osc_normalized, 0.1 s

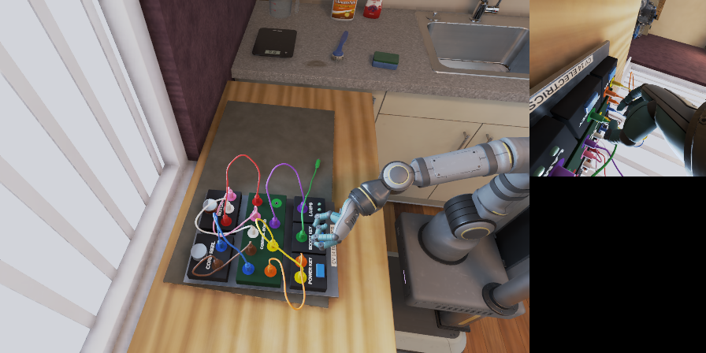R 493 160 986, 85 -7 -53, 11 99 4, 11, tips 14 23 91, 15 56 92, 6 37 62. Base. Camera 548 506 1623, 9 -61 -79, -99 -14 -1

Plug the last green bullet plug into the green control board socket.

[0.000, 0.000, 0.000, 0.000, 0.000, 0.000, 0.74, 0.000, 0.000, 0.000, 0.000, 0.000, 0.000, 0.000, 0.000, 0.000, 0.000, 0.000, 0.000]
